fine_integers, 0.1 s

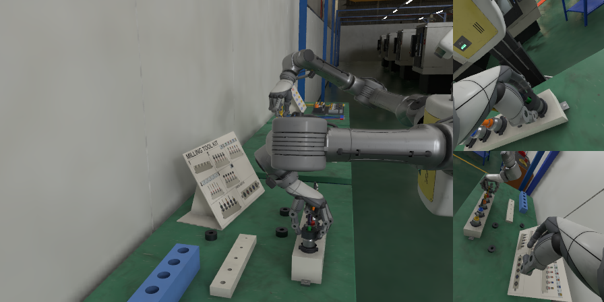R 587 -388 355, 0 0 -100, 40 92 0, 8, tips 17 34 123, 18 68 124, 7 47 80, -11 43 71. L 425 128 129, 1 1 -100, 99 12 1, 41, tips 14 -22 133, 26 -78 135, 7 -79 135, -11 -46 60. Base. Camera 341 1155 627, 29 -92 -25, -96 -29 -2
58747,-38836,35478,-6414,-30751,-42,781,1683,3354,12262,1815,6835,12402,718,4675,8001,-1053,4323,7104,42541,12802,12881,20886,23460,129,4077,1388,-2169,13347,2579,-7819,13526,727,-7913,13474,-1072,-4621,5997,0,0,0

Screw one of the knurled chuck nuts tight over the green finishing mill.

58720,-38819,35500,-6417,-30756,-31,792,1728,3342,12263,1756,6846,12393,714,4692,7985,-1054,4331,7078,42502,12869,12844,14951,27574,83,4198,1401,-2218,13334,2575,-8015,13526,727,-8012,13474,-1072,-4421,6447,1,1,-2
